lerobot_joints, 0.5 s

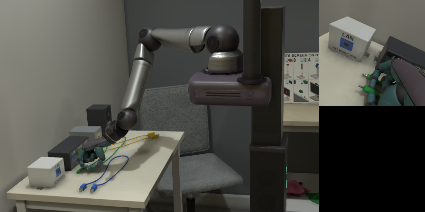R joints 24 91 38 101 -1 -41 -35, 536 166 9, 10 30 -95, 99 8 13, 0, tips 18 36 105, 23 55 107, 6 45 63, -10 43 56, -22 42 51. Torso joints 844. Base. Camera -227 1430 615, 34 -91 -25, -94 -33 -5
{"j1.pos": 24.2, "j2.pos": 90.6, "j3.pos": 38.3, "j4.pos": 101.0, "j5.pos": -0.7, "j6.pos": -41.3, "j7.pos": -34.6, "grip.pos": 0, "thumb_x.pos": 18.2, "thumb_y.pos": 35.5, "thumb_z.pos": 105.3, "index_x.pos": 22.6, "index_y.pos": 54.7, "index_z.pos": 107.1, "middle_x.pos": 6.2, "middle_y.pos": 45.1, "middle_z.pos": 62.8, "ring_x.pos": -10.5, "ring_y.pos": 42.6, "ring_z.pos": 55.6, "little_x.pos": -22.1, "little_y.pos": 42.2, "little_z.pos": 50.9, "t1.pos": 844.4, "forward.pos": 0.0, "left.pos": 0.0, "turn_left.pos": 0.0}

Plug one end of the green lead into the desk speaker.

{"j1.pos": 32.0, "j2.pos": 80.9, "j3.pos": 39.0, "j4.pos": 112.2, "j5.pos": 12.5, "j6.pos": -51.4, "j7.pos": -32.3, "grip.pos": 0, "thumb_x.pos": 21.3, "thumb_y.pos": 49.5, "thumb_z.pos": 97.3, "index_x.pos": 21.6, "index_y.pos": 41.7, "index_z.pos": 99.1, "middle_x.pos": 6.2, "middle_y.pos": 44.4, "middle_z.pos": 62.7, "ring_x.pos": -10.7, "ring_y.pos": 42.8, "ring_z.pos": 55.3, "little_x.pos": -21.4, "little_y.pos": 41.3, "little_z.pos": 51.4, "t1.pos": 844.3, "forward.pos": 0.0, "left.pos": 0.0, "turn_left.pos": 0.0}
